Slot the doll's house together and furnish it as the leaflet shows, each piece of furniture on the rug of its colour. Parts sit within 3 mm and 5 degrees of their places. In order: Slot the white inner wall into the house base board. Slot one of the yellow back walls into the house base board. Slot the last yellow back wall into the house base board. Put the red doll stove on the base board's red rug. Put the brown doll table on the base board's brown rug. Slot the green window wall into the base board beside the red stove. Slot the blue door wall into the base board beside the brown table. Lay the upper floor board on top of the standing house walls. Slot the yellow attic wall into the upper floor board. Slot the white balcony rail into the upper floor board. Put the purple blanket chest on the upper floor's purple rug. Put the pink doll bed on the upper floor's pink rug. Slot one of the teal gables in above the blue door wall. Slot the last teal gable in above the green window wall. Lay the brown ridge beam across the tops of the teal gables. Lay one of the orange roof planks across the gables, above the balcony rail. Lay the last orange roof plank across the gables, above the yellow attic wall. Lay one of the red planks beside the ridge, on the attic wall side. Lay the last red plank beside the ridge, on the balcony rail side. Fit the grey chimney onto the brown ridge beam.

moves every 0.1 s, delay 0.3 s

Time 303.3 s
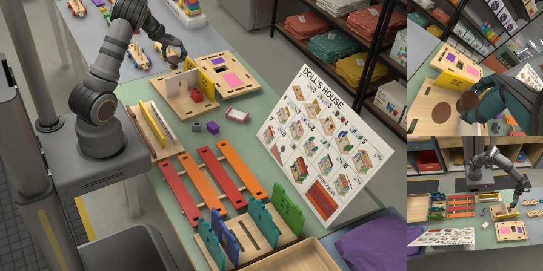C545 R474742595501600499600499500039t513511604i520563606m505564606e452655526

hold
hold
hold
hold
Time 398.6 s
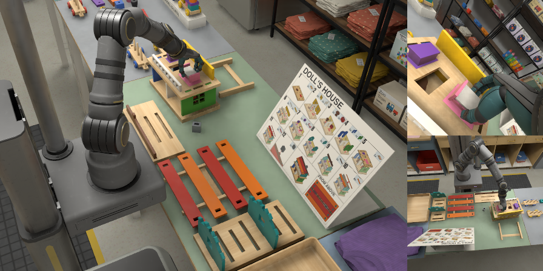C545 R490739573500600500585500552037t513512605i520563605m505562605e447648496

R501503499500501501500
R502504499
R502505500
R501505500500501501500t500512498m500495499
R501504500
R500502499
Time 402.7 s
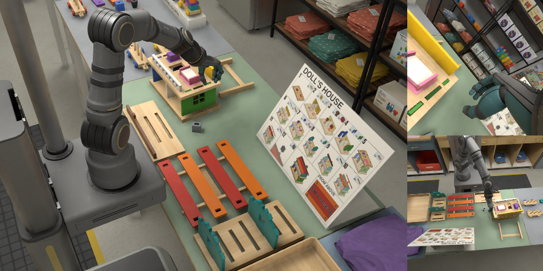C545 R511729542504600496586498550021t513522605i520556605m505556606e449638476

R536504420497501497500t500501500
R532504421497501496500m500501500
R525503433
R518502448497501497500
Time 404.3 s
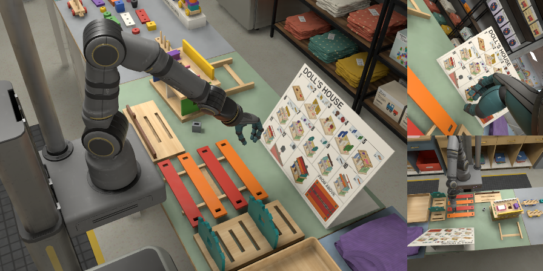C545 R535732479512599488588495547017t513524605i520554605m505554605e449636459

R513503417497501496500
R512506416497501497500
R511508419497501497500
R509512433497501498500
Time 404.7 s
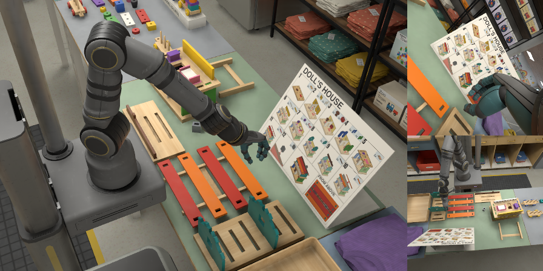C545 R539733458515598486588493547017t513524605i520554605m505554605e452636455

R507517451
R504516470e515507482
R502511485499500499500
hold
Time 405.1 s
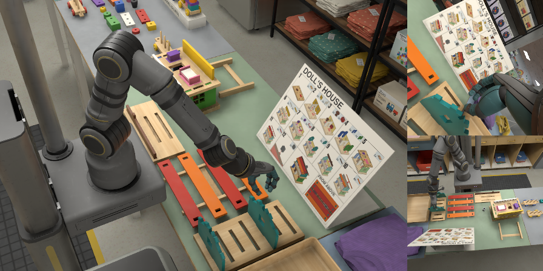C545 R542736437518597483588492546017t513524605i520554605m505554605e457638450

hold
hold
hold
R501509501
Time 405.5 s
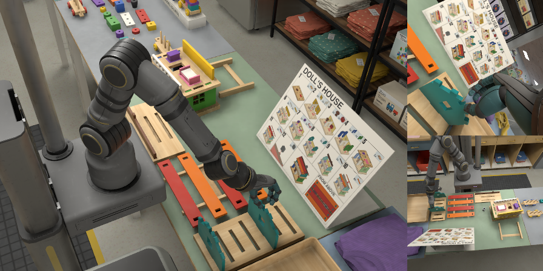C545 R542739431519597482588491546017t513524605i520554605m505554605e461640446

R501518502
R501525502
R501525502
R500518501
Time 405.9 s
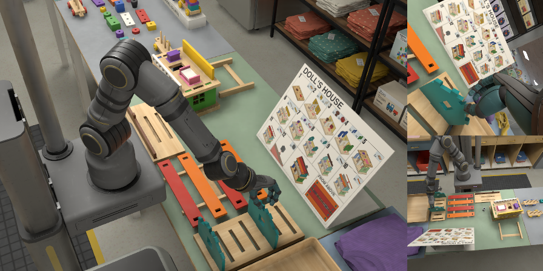C545 R542740431519597482588491547017t513524605i520554605m505554605e461640445

R500510501
hold
Rt500503500i500497500m500497500
Rt500505500i500494500m500495500
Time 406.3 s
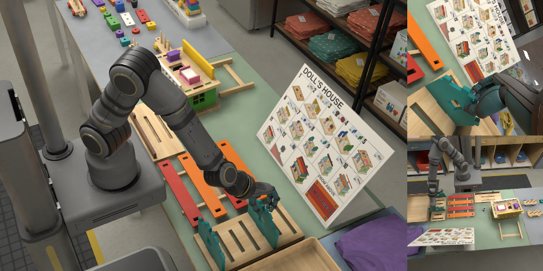C545 R542748432519597482588491546017t513524605i520554605m505554605e466642442

Rm500495500
Rt499505500i500494500m500495500
Rt499505500i500494500m500495500
Rt499500500i500496500m500495500
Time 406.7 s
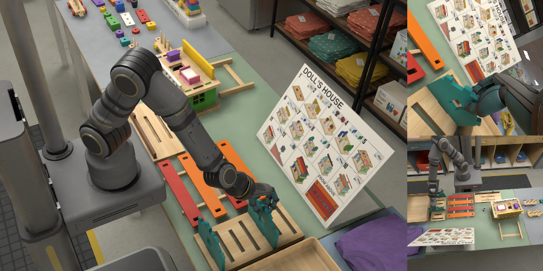C545 R542748432519597482588491546009t513528605i520550606m505550605e467643442

Rt500504499i499498499m500499499
Rt501508497i499498498m500499498
hold
Rt501509498i499495499m500496499
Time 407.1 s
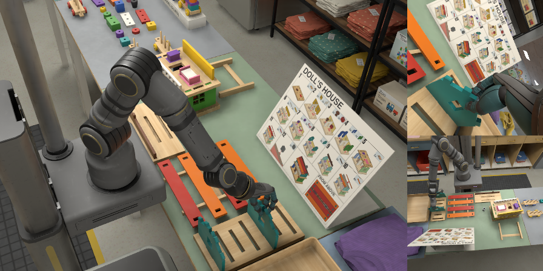C545 R542748432519597482588491546006t512528605i521547606m505547606e467643442

Rt501507498
hold
hold
hold
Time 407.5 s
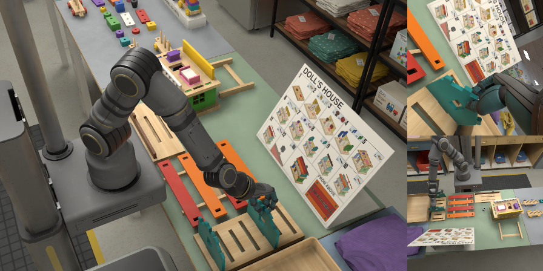C545 R542748432519597482588491546005t513530605i520547606m506548606e467643442

hold
hold
R500500501
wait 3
R500492501
R500482502
R498470511500497500500
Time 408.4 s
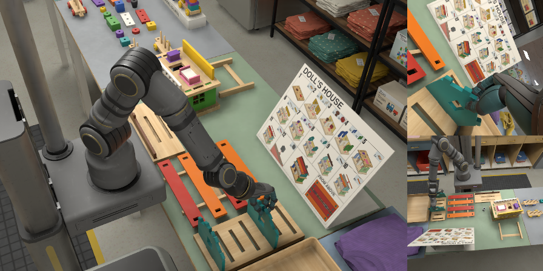C545 R542748432519597482588491546005t513529605i520547606m506547606e467643442

R495463523500494500500
R490461543500490500500
R486464559500487500500
R482471572500484501500
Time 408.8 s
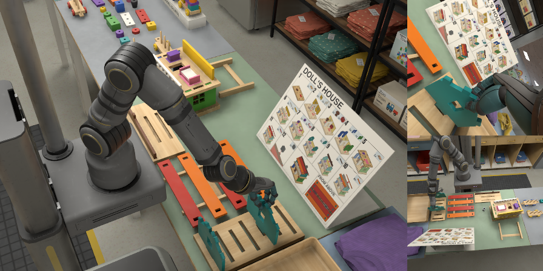C545 R542742434519597483587491548005t513529605i520547606m506547606e464641444

R481477578500482501500
R480480580500481501500
R480482581501481500500
R479483581501481500500
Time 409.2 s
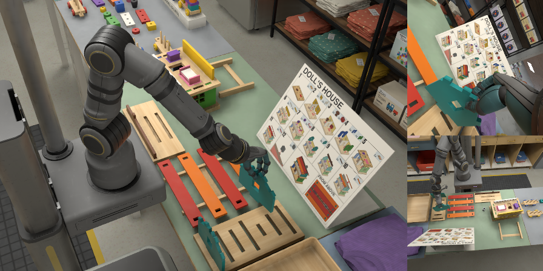C545 R537730456522597486578492562005t513529605i520547606m506547606e450636455

R479483581501481500500
R479483581500481500500
R478482580500480500500
R476482580500480500500
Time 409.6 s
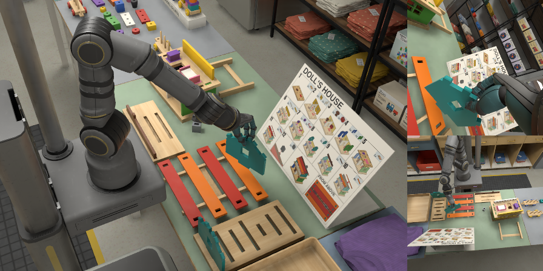C545 R530725482524597491563492577005t513529605i520547606m506547606e441635460

R474482579501480500500
R473482579501480500500
R471482578501480501500
R469481578501480501500
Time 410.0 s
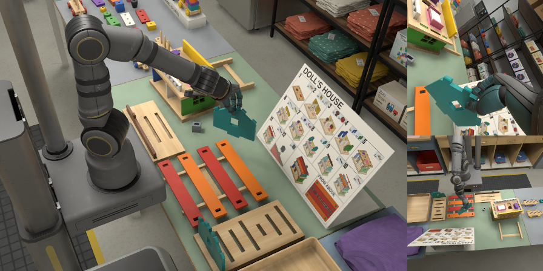C545 R523719508526597496545492589005t513529605i520547606m506547606e439635462

R467481577501480501500
R466481576501480500500
R464481575501480500500
R462481574501480500500
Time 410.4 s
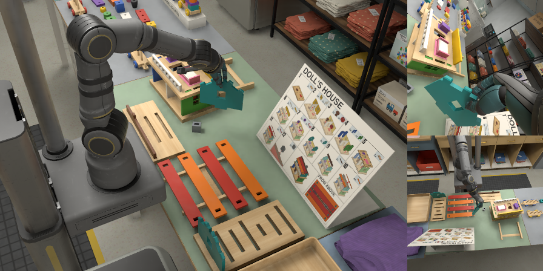C545 R513713534525597502524492597005t513529605i520547606m506547606e442635463

R460481573501479500500e538509515
R459480572500479500500e537512521
R458480571500480500500
R456481570501480500500
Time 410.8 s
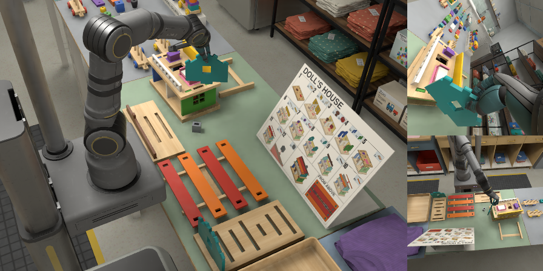C545 R502708555524597507504492600005t513529605i520547606m506547606e449636465

R455482570501480500500
R455484569501479500500
R455487569500479500500
R455495569501479500500t502508498i499496498m499496498
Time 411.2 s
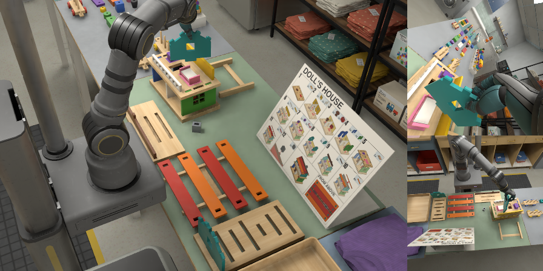C545 R486701582522597513479492597005t513529605i520547606m506547606e463642477

R457507566501481500500
R468529550501485500500
R479546532
R491549515501495499500
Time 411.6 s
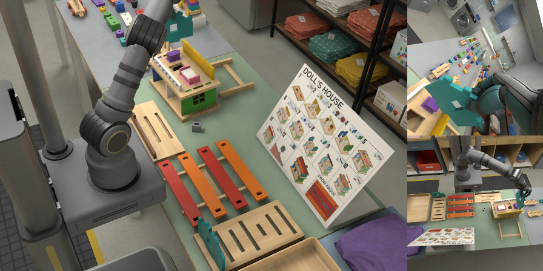C545 R473699602518597516459492591005t513529605i520547606m506547606e467651491

R497541506
R500526501501499500500
hold
R501504499
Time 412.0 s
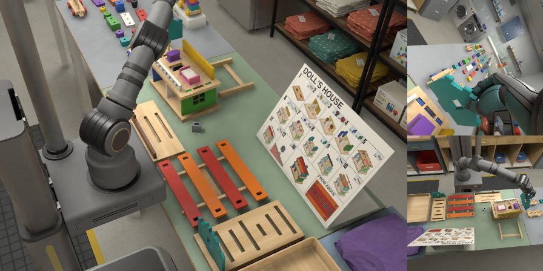C545 R466713613517597519449492586005t514529605i520547606m505547605e467664505

hold
hold
R500499499
hold
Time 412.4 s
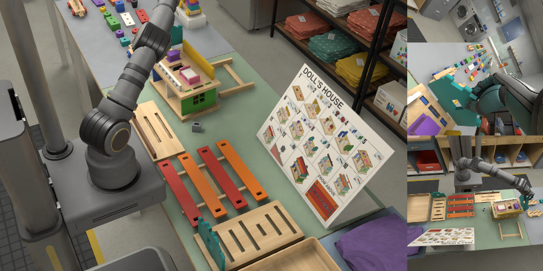C545 R466717613517597519449492586005t514529605i520547606m505547605e468665505

hold
R500498498
hold
hold
Rt500508498i500496499
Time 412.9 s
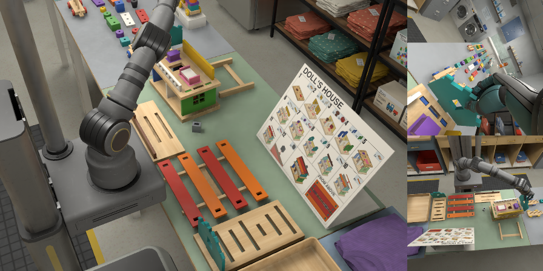C545 R466717613517597519449492586005t514529605i520547606m505547605e468665505

hold
hold
R502501496499499499500
R504504494498498498500
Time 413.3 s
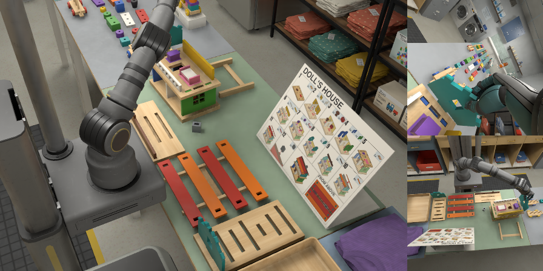C545 R466717613517597519449492586005t513529605i521547606m505547606e468664505

R505505492498497498500
R505505492498497498500
R504504494
R503502496499499499500
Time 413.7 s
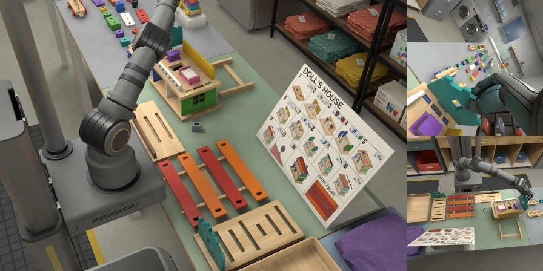C545 R466718611518597518447494585005t513529605i521547606m505547606e468664504

hold
R501499499
hold
hold
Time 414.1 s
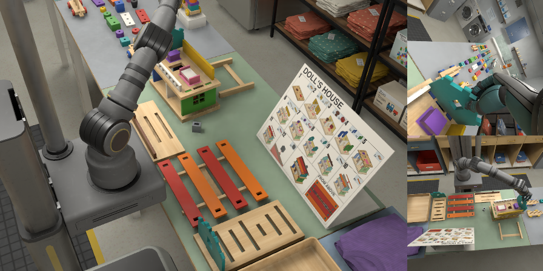C545 R467719610519597517446496584005t513529605i521547606m505547606e469664504

R500500499500501500500
R500500499500503500500
R500502499
R501503499
R501503499
hold
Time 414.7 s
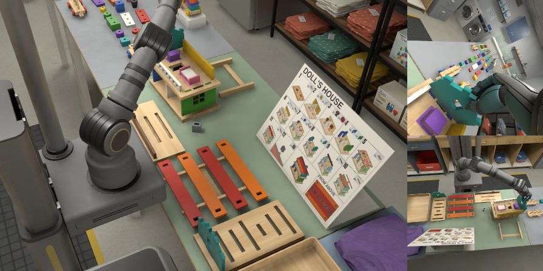C545 R467719610519597516447496585005t513529605i521547606m505547606e468664504

hold
hold
hold
R500501500
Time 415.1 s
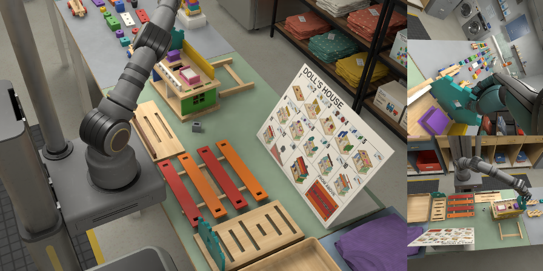C545 R467720610519597516448496585005t513529605i521547606m505547606e468664504

R500503500
R500505500499501500500
R500506499
hold
hold
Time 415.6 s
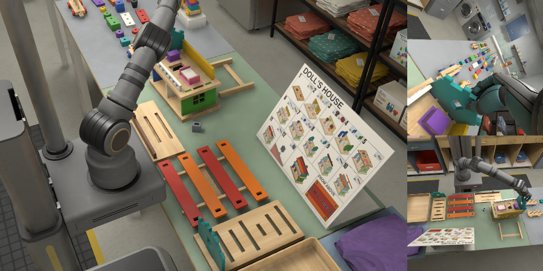C545 R467722610519597516448496585005t513529605i521547606m505547606e468664504

R501500499
hold
hold
hold
Rt500506498i499497499m500498499
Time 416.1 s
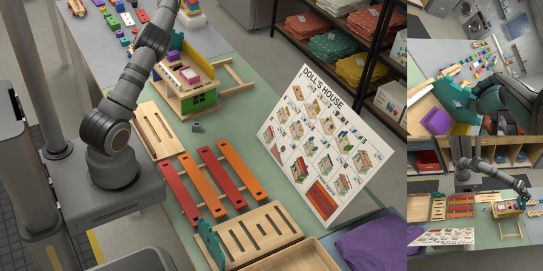C545 R467723610520597515449497586006t513528605i521547606m505547606e468665505

Rt500502500i500499500m500499500
Rt500499500i500501500m500501500
Rt500499500i500501500m500501500
Rt500498500i500502500m500502500
Rt500498500i500503500m500503500
Rt500495500i500507500m500506500
Rt500497499i499506499
hold
Rt500500499
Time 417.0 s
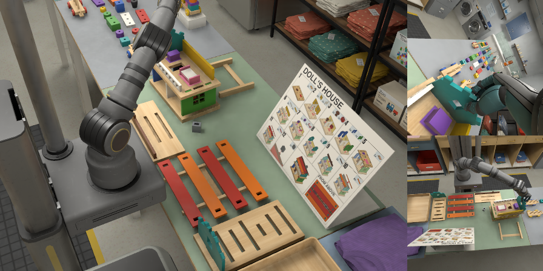C545 R467723610520597515449497586012t513525605i521551606m505551606e468665505

hold
Ri500499500
Ri500499500
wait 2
R500488499
R501475497
R506460486501503502500
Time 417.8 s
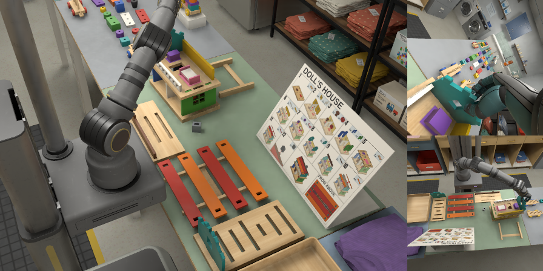C545 R467723610520597515449497586017t513524604i520554605m505554606e468665505

R512452471500507503500
R520456451500513504500
R525466436499517505500
R530479426498519506500
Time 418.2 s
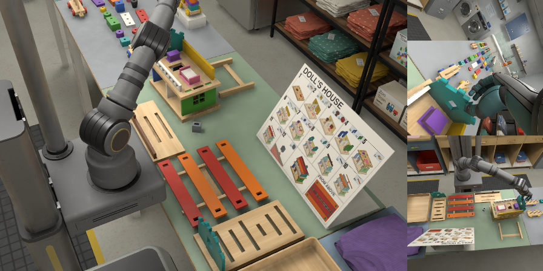C545 R468715608519597515450496587017t513524604i520554605m505554606e468659500

R532488421498520507500
R532495419498521507500
R532500418498522507500
R532503417497522507500
